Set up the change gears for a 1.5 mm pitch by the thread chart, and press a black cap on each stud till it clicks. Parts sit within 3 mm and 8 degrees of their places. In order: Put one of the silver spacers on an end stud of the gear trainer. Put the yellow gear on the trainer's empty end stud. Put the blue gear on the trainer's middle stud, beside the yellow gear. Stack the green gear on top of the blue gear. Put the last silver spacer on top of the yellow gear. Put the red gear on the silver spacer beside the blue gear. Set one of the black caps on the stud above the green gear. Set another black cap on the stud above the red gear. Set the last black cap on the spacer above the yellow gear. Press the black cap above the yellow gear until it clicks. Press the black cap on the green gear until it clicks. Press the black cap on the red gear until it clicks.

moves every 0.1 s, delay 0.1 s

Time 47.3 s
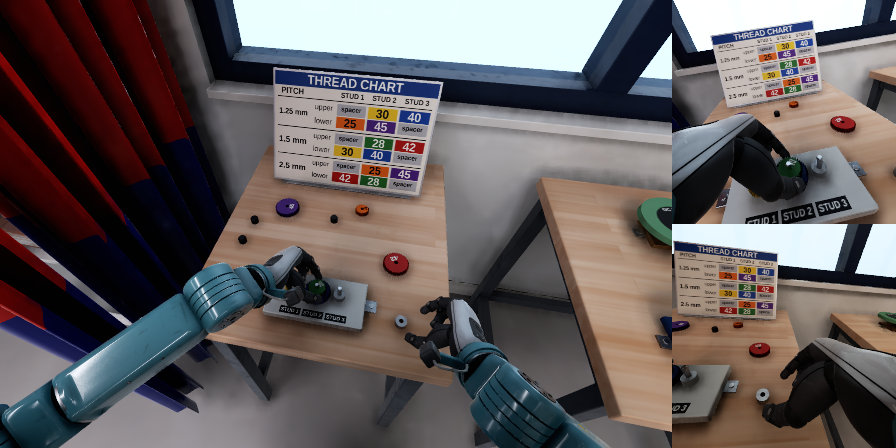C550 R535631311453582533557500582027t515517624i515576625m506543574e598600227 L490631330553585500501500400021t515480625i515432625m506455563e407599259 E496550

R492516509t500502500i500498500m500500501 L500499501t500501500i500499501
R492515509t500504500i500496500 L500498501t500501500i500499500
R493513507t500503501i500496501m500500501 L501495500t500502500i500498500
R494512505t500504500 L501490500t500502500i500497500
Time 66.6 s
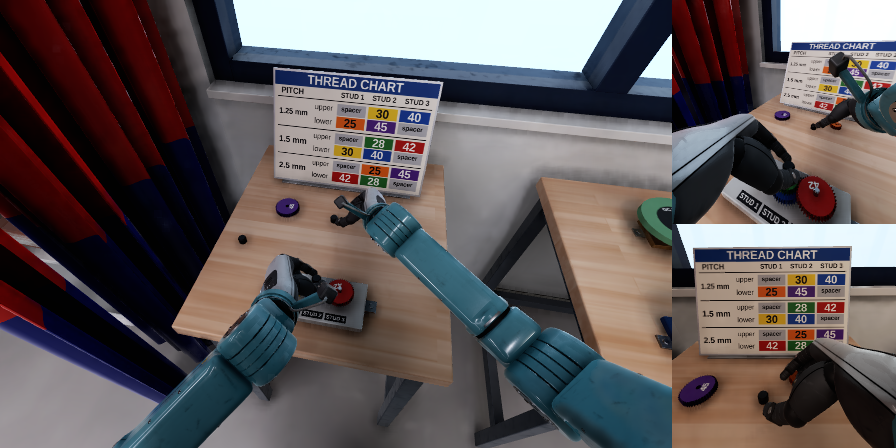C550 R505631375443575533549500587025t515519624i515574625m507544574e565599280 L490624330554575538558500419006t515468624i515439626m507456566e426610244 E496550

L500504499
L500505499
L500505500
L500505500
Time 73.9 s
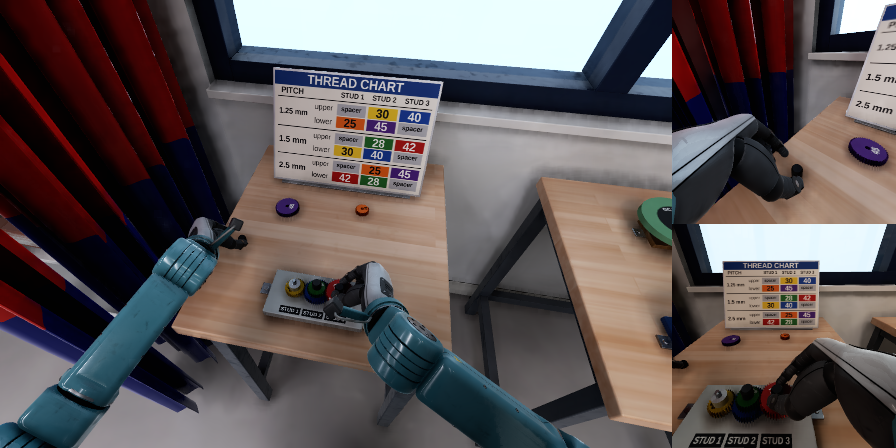C550 R502628327443576532549500587008t516530624i516561626m507545563e576609250 L444637363539579547577500436020t515477624i515428625m506457574e414603257 E496550

R500491501t500497500i500502500 L504510506i500504500
R503486506500498500500t500496500i500506500m500499504 L503506503t500497500i500504500
R506482514500495500500i499506500 L501502501t500497500
R512486528500490499500t499498500m500500506e520487530 Lt500497500i500504500
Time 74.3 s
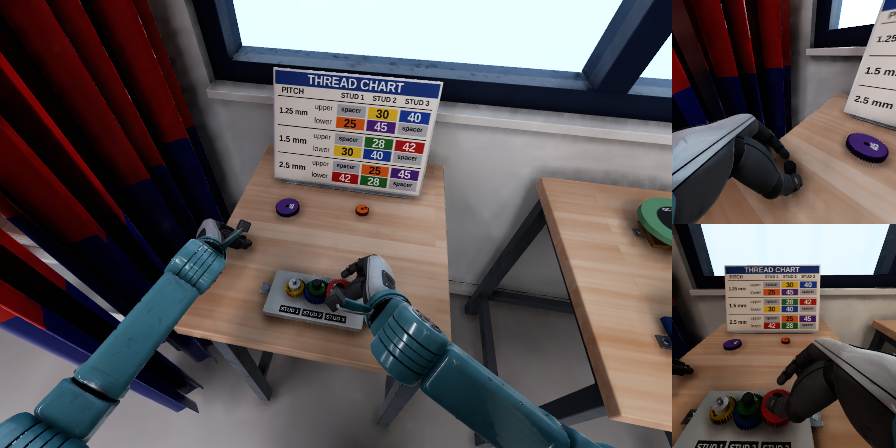C550 R503621331442576529545500589015t516526624i516567626m507544566e577608254 L446639365539579548577500436013t515473624i515433625m506457574e416603259 E496550

R516490539499486499500m500500506e529480538 Lt500496500i500504500
R519492542499485500500m500500506e529477537 Lt500496500i500504500
R518493539500487500500m500499504e525477532 Lt500496500i500504500
R514495530500490500500m500500502 Lt500497500i500504500
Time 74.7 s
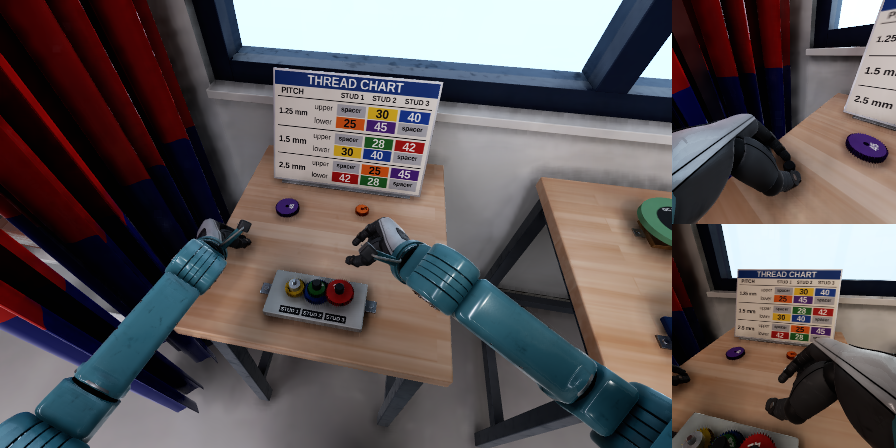C550 R510619346438576518528500596016t515525624i515568626m507544572e589599268 L446639365539579548577501436007t516469624i516437625m506457574e416603259 E496550

R509496520500493500500m500500502 Lt499496500i500504500
R504498509 Lt500498499i500502499
R501499503 Lt500495498i501505498m500500498
Lt501492497i501508497m500500497
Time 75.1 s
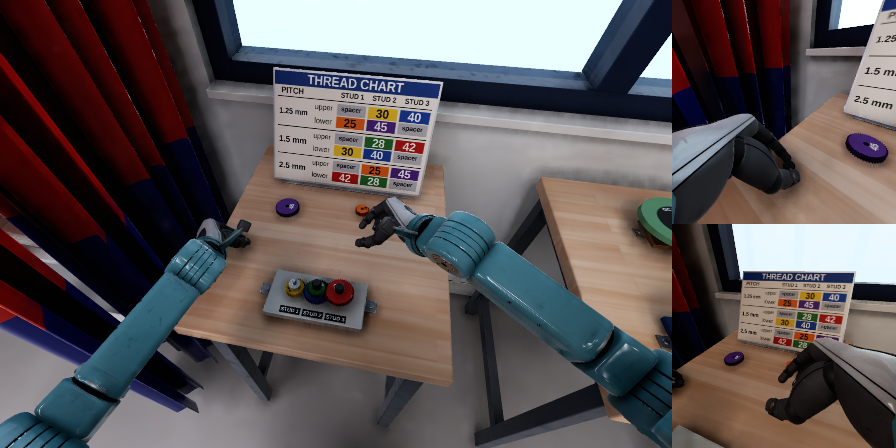C550 R512618351437576514522500598016t515525624i515568626m507543574e591596273 L446639365539579548577501436005t515468624i516439625m506457574e416603259 E496550

R500500500 Lm500500497
L500498500t501492498m500500497
L502488498i501508498m500500497
L505477495t501492498m500500497
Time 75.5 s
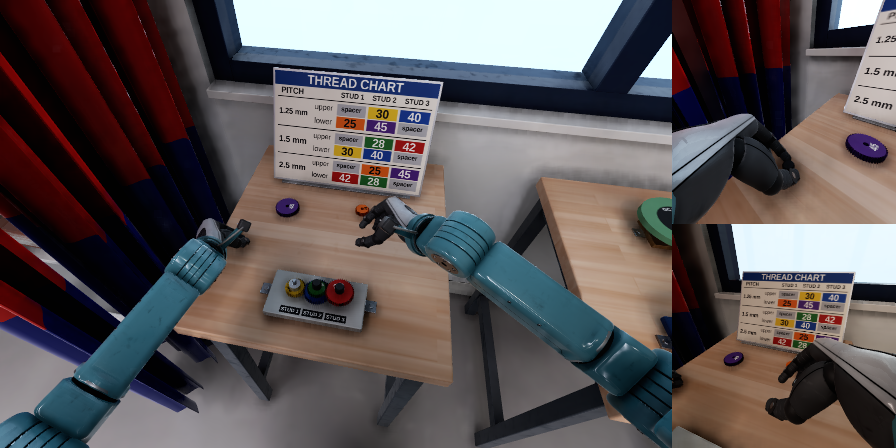C550 R512618351437576514522500598016t515525624i515568626m507543574e591596273 L446637364539579548577501436004t515467624i516439625m506456570e416603259 E496550

L515473485500501499500t501491498m500500497
L525474475500502499500i502509498m500500497
L533479468499502500500m500500497e505506488
L537485465499503500500e508507487
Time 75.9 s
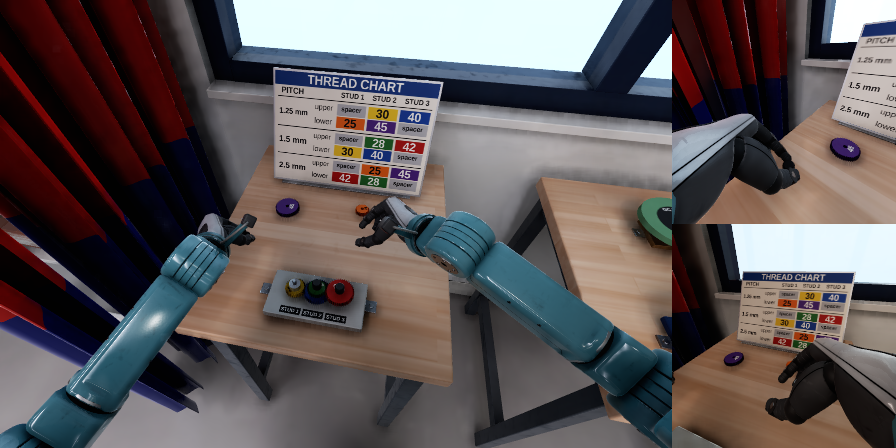C550 R512618351437576514522500598016t515525624i515568626m507543574e591596273 L455627355540579547576500435004t516467624i516439625m507456567e417605255 E496550

L538488463500503500500i501509497m500500497e512508485
L538489463500503500500
L537491464500503500500
L534495467500503500500m500499499
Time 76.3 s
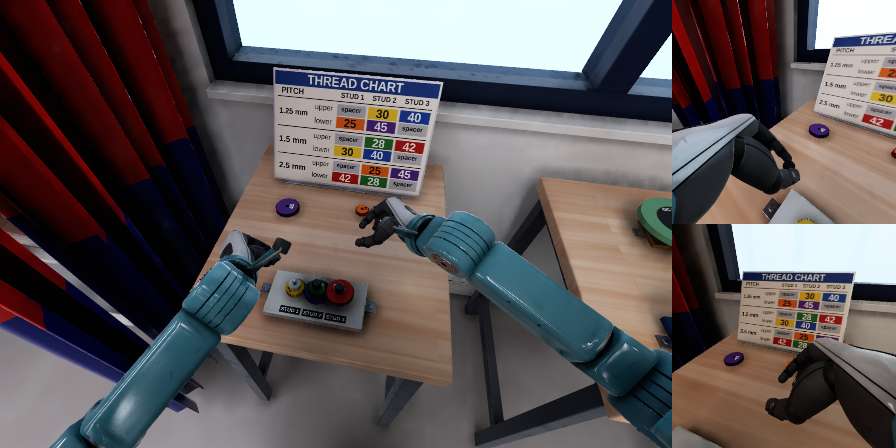C550 R512618351437576514522500598016t515525624i515568626m507543574e591596273 L473621337542579545572500431004t515467624i516440625m507456564e423608248 E496550

L525502476500502500500
L515508486
L507507493
Le497500501
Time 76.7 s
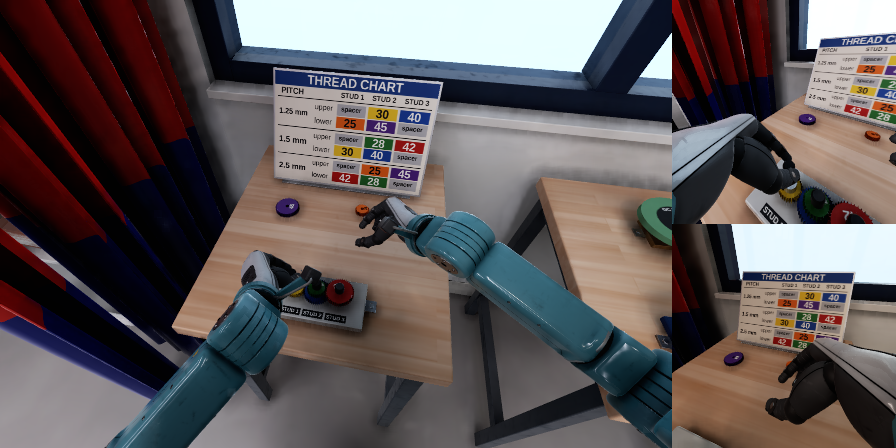C550 R512618351437576514522500598016t515525624i515568626m507543574e591596273 L479624331543579544572500430005t515467624i516440625m507455563e427610243 E496550

hold
L500500501500501500500
hold
hold
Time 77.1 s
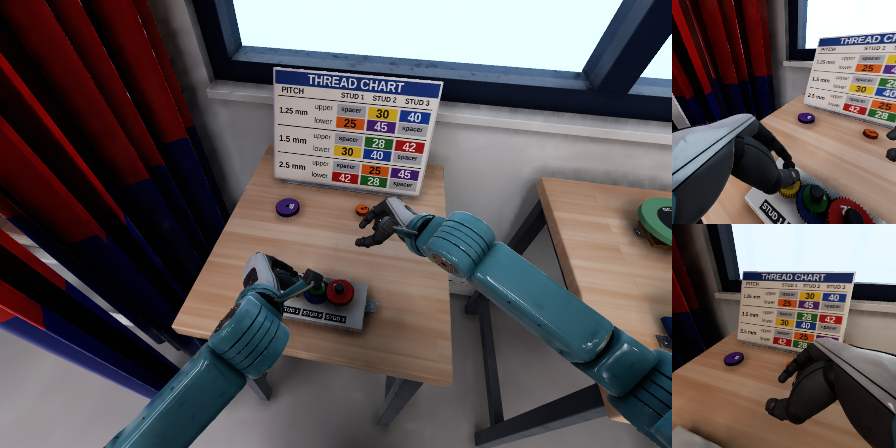C550 R512617351437576514522500598016t515525624i515568626m507543574e591596273 L479623331543579544571500430005t515467624i516440625m507455563e426610244 E496550

hold
L500501500
L500503500
L501505500
L501505500
L501505500
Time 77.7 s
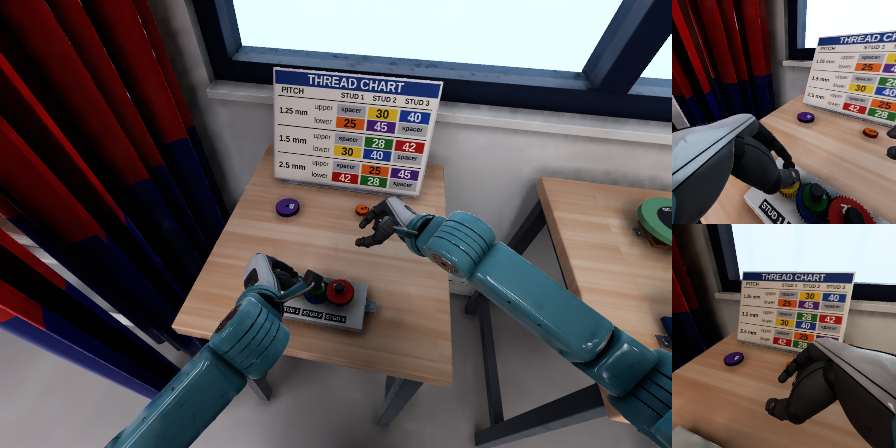C550 R512617351437576514522500598016t515525624i515568626m507543574e591596273 L479625331543579544571500429005t515467624i516440625m507455563e426610244 E496550

L500505500
L500505500
L500506500
L500506500
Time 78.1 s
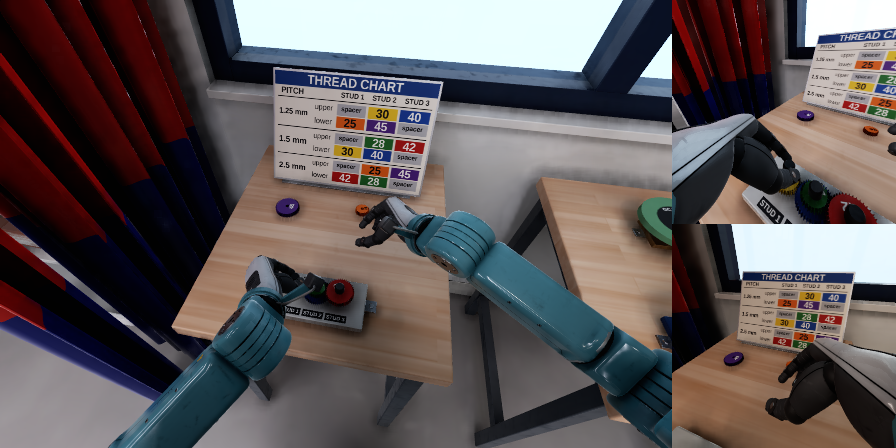C550 R512617351437576514522500598016t515525624i515568626m507543574e591596273 L479627332543579544571500430005t516467624i516440625m507455563e426610243 E496550

L500502500
hold
hold
Lt503491497
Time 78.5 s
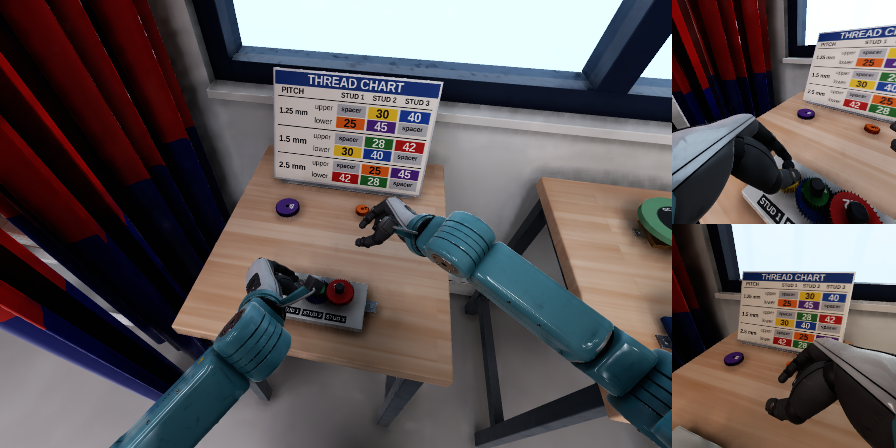C550 R512617351437576514522500598016t515525624i515568626m507543574e591596273 L479628331543579544571500430005t515467624i516440625m507455563e426610243 E496550

hold
Lt501495499i500504499
Lt499500500i500501500
L500499500t499501500i500499500
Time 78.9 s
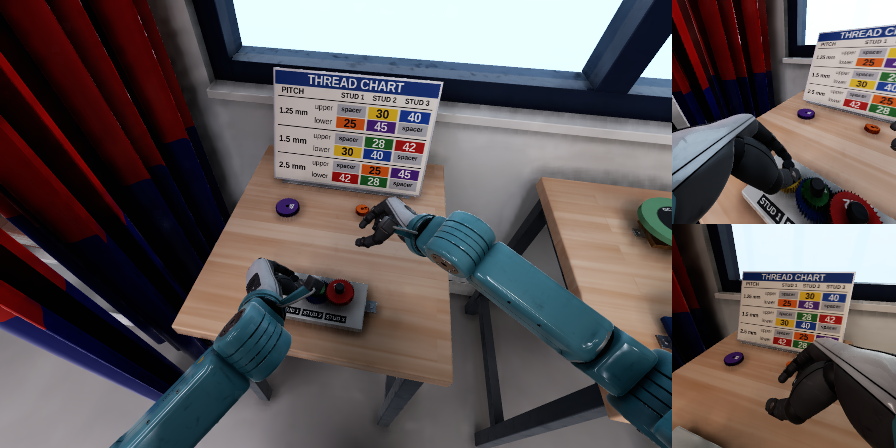C550 R512617351437576514522500598016t515525624i515568626m507543574e591596273 L479628331543579544571500430005t516467624i516439625m507455563e426610243 E496550

L500498500t499502500i500499500
L500497500t500502500i500498500
L500494500t500503500i500498500
L500491500501500501500t500505500i500495500m500502503
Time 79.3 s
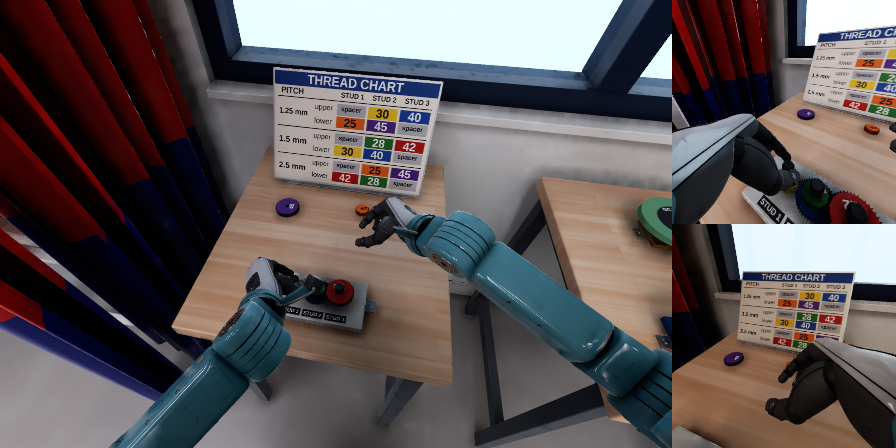C550 R512617351437576514522500598016t515525624i515568626m507543574e591596273 L479627331543579544571500429009t515470624i516437626m507455563e426610243 E496550

L501488499504500503500m500502505
L501489497507500505500t500503500m500502507
L501493496509500508500m500500506
L501496497509500508500i499499500m500498504
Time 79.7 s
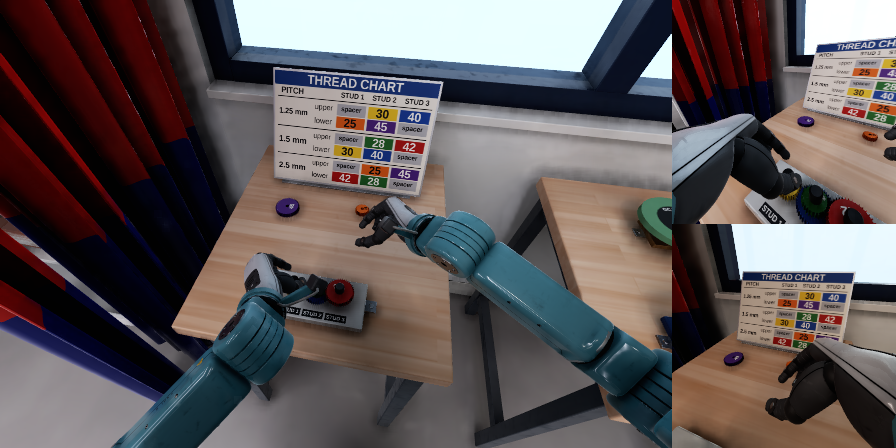C550 R512617351437576514522500598016t515525624i515568626m507543574e591596273 L479622331539578549571509430014t515474624i516432626m507458569e426610242 E496550

L501498498507500506500m500499504
L501499499504500503500
hold
hold
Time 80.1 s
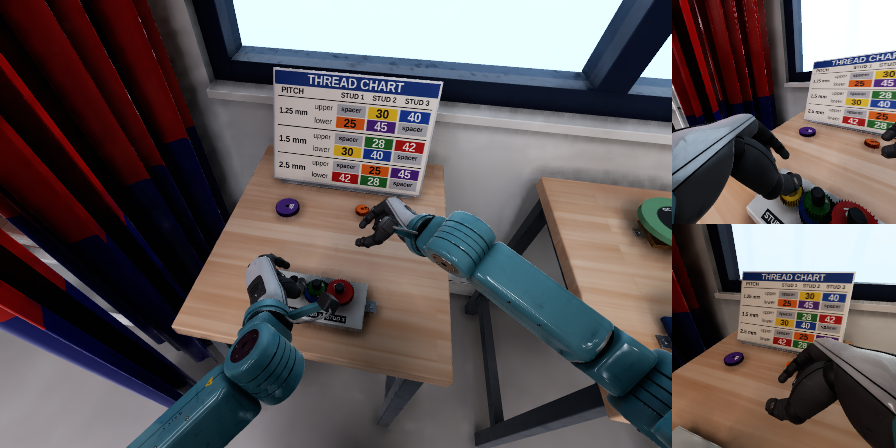C550 R512617351437576514522500598016t515525624i515568626m507543574e591596273 L480621330533576556570521431015t515474624i515432626m507457574e426610241 E496550

hold
Lt504499501i500497500m499500501
Lt528485497i499479500m499500514
Lt547466485i503451491m497471546
Lt545449468i508437477m497418544
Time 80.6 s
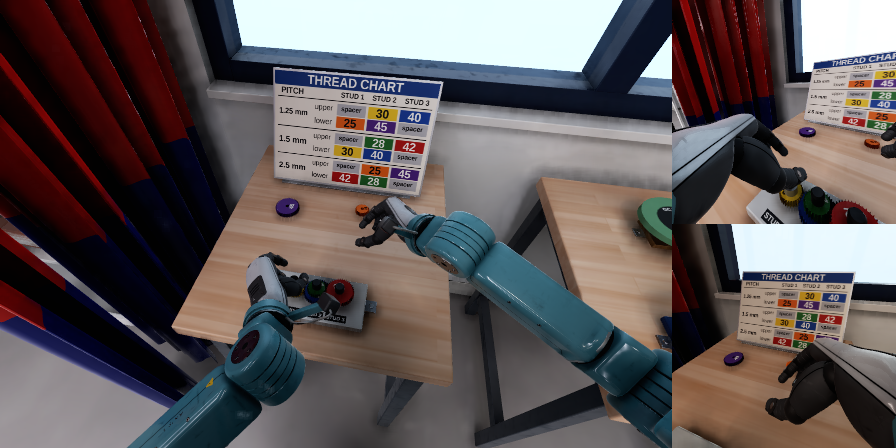C550 R512617351437576514522500598016t515525624i515568626m507543574e591596273 L480621330533576556570520431018t554453617i516396622m504445610e426610241 E496550

Lt520442457i509455478m499399513
Lt493451462i508477484m501425485
Lt490474478i505492493
Lt493493495i502500501m500493494
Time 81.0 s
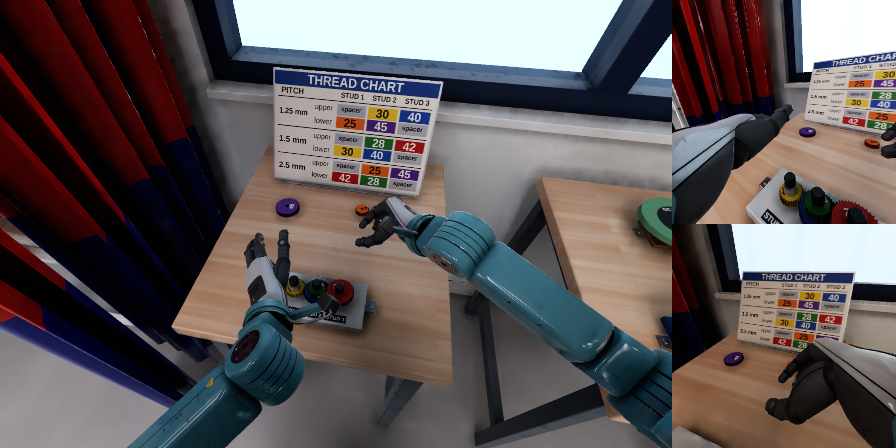C550 R512617351437576514522500598016t515525624i515568626m507543574e591596273 L480621330533576556570520431027t562399574i525361602m504354609e426610241 E496550

Lt499508507i495522517m499519511
Lt494522514i491555526m499567515
Lt482534512i492577519m501595483
Lt470542502i498566505m503576457
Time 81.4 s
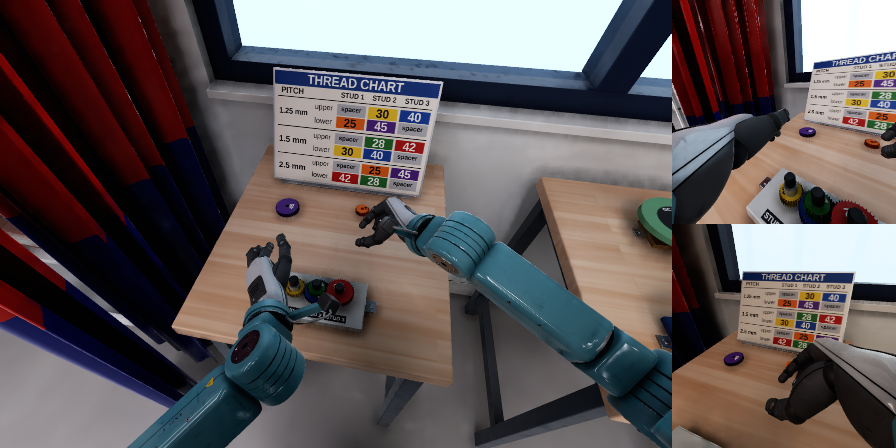C550 R512617351437576514522500598016t515525624i515568626m507543574e591596273 L480621330533576556570520431000t552418588i516413628m504422621e426610241 E496550

Lt471536493i501540496m502535458
Lt481522494i501515497m501508480
Lt490511497i500502500m500502493
Lt495503497i500502500m500500495
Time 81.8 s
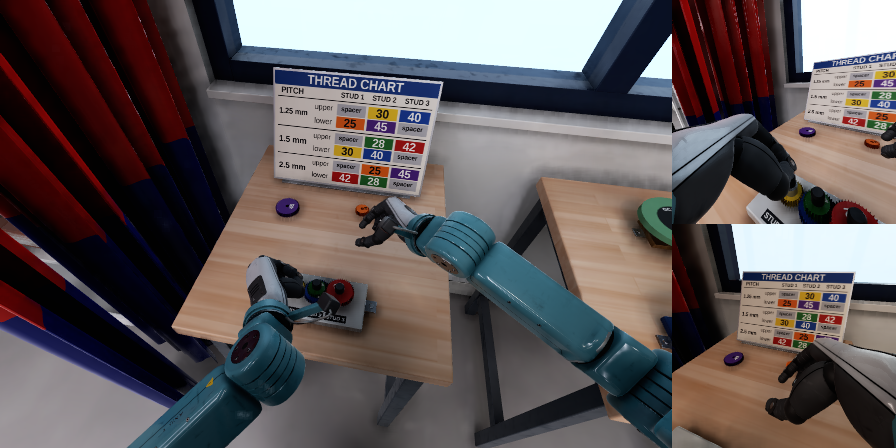C550 R512617351437576514522500598016t515525624i515568626m507543574e591596273 L480621330533576556570520431000t523454583i517450625m506457578e426610241 E496550

L500503500t497502498m500500496
L500508499t498501498i500502499
L499512499e496499499
L499512499
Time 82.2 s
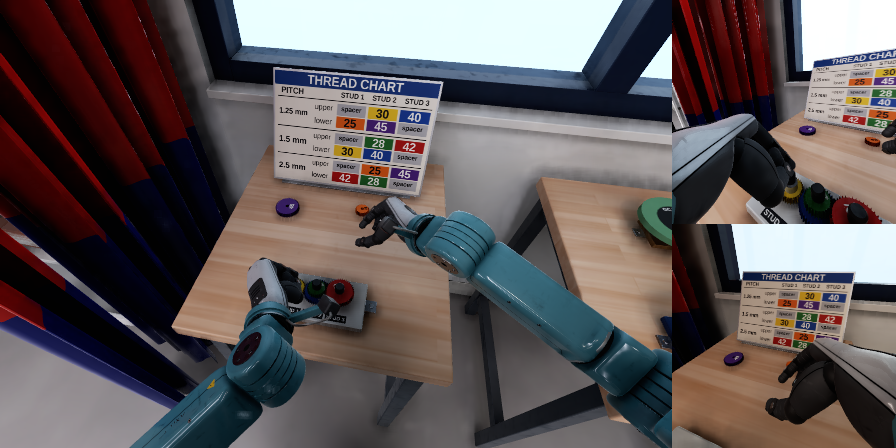C550 R512617351437576514522500598016t515525624i515568626m507543574e591596273 L479624330533576556570520431000t521456581i518454624m506457575e426610241 E496550

L499511500
L500511499i500498501
L500515498i500499500
L500519498498500501500i499498501
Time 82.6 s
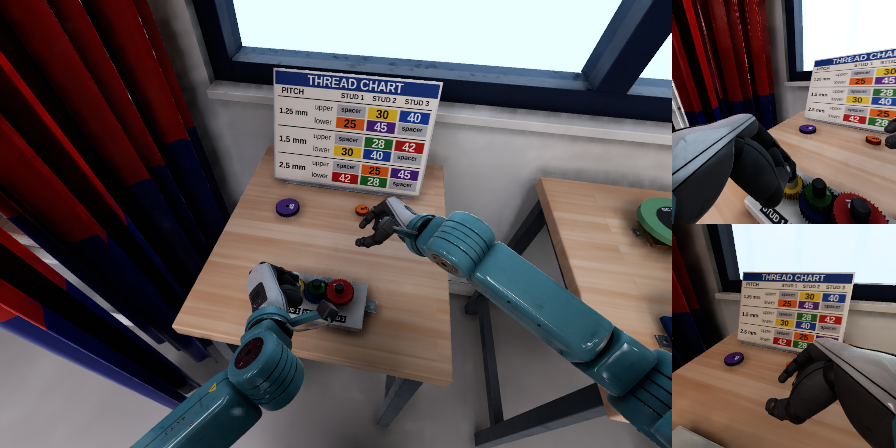C550 R512618351437576514522500598016t515525624i515568626m507543574e591596273 L479626331534574558570522432000t521456580i518455624m506457575e425610240 E496550

R500501501 L499520497i499497501
L500520497i499496501
hold
hold
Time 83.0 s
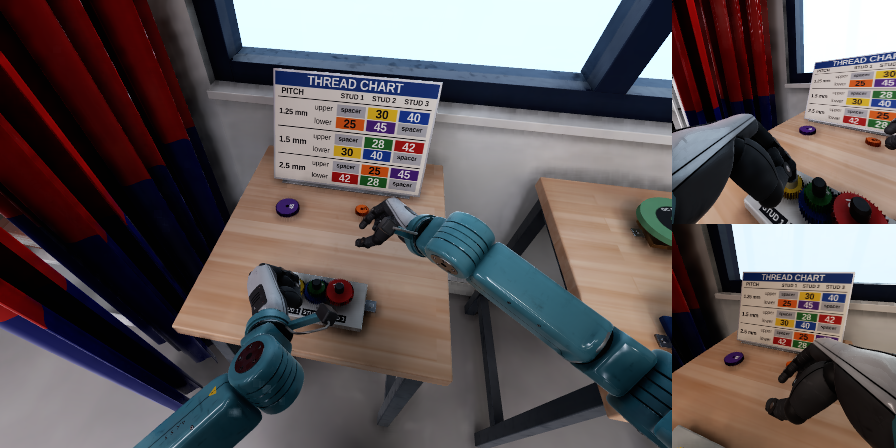C550 R512618351437576514522500598016t515525624i515568626m507543574e591596273 L479626331534573559570523432000t521456580i518454624m506457575e425610240 E496550

L500510499i498495502
L503500499i498493502
L512494499i498495502e512501508
L523490498i498497501e520501509
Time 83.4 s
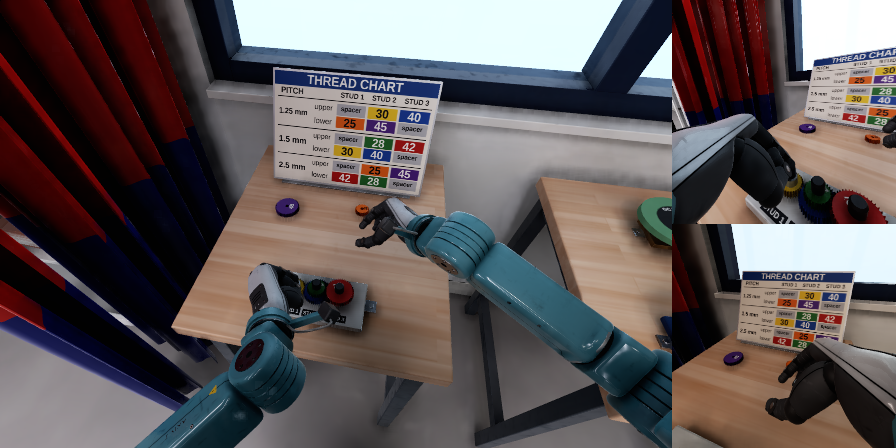C550 R512618351437577514522500598016t515525624i515568626m507543574e592596272 L481624329533576556570521431000t521456580i517448625m506457575e427610240 E496550

L526492497i500503499e522501506
L522500496i501505499
L512507498
L504511498
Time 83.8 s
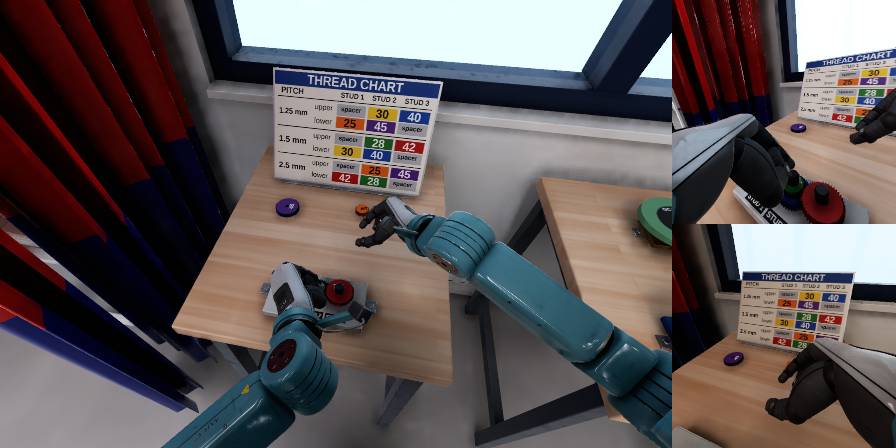C550 R512618351437576514522500598016t515525624i515568626m507543574e591596273 L490624328533576556570521431000t521456580i517451625m506457575e434611242 E496550

L500512498
L500513498i500501500
L499517498
L499521498
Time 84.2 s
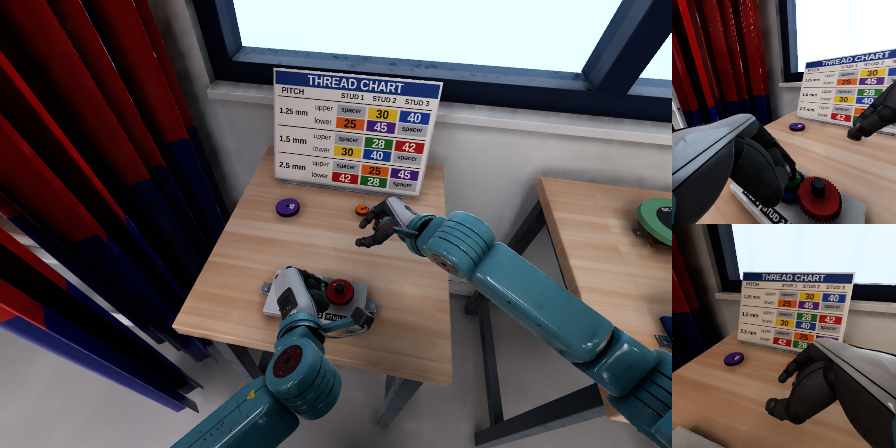C550 R512618351437576514522500598016t515525624i515568626m507543574e591596273 L490626329533574558570522432000t521456580i518451625m506457575e434611241 E496550

L499521498
hold
Li499501500
hold
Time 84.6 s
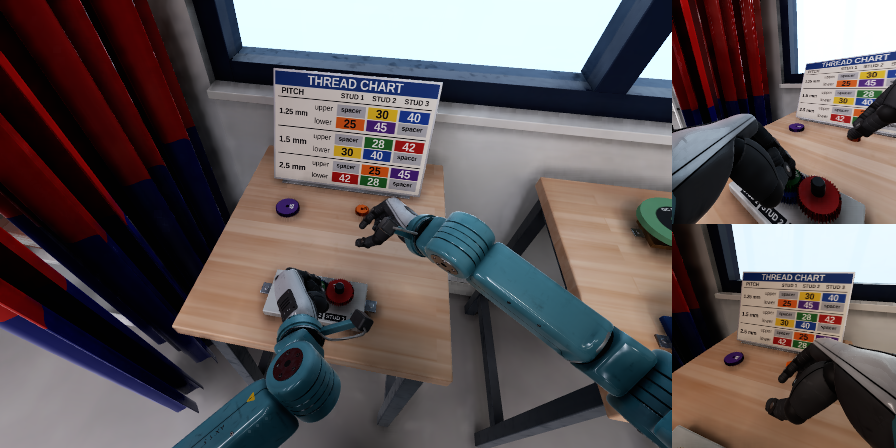C550 R512618351437576514522500598016t515525624i515568626m507543574e591596273 L490626329534573559570523432000t521456580i518450625m506457575e434611241 E496550

Li499503499
Li499505498
L499521498
L498522498i500507498
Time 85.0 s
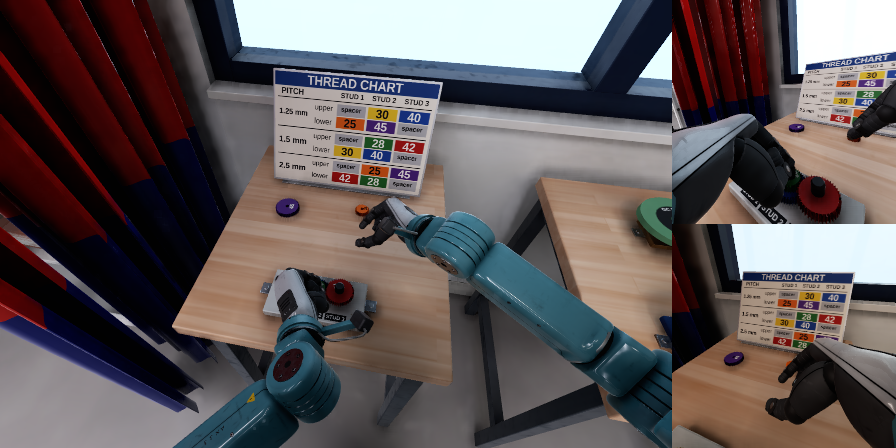C550 R512618351437576514522500598016t515525624i515568626m507543574e591596273 L490626329533573560570523432000t521456580i517448626m506457575e434611241 E496550

L498523497i500509497
L499524497
hold
hold
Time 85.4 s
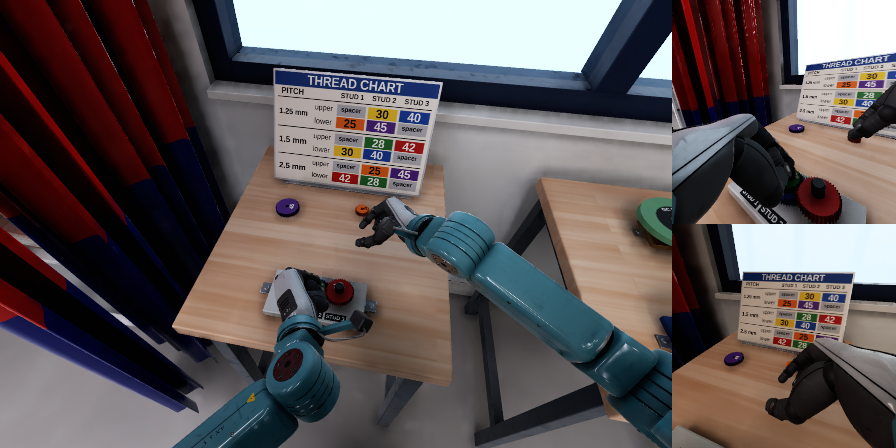C550 R512618351437576514522500598016t515525624i515568626m507543574e591596273 L490626329533573560570524432000t521456580i517448626m506457575e434611241 E496550

Li501509497
hold
Li501510497
Li501510496
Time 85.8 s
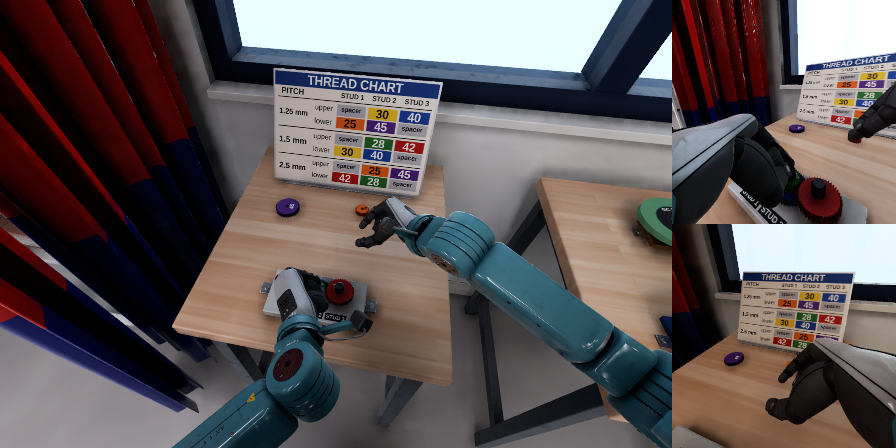C550 R512618351437576514522500598016t515525624i515568626m507543574e591596273 L490626329533573560570524432000t521456580i517449625m506457575e434611241 E496550

L499523496
L500520496i501510497
L501517495
L501514495
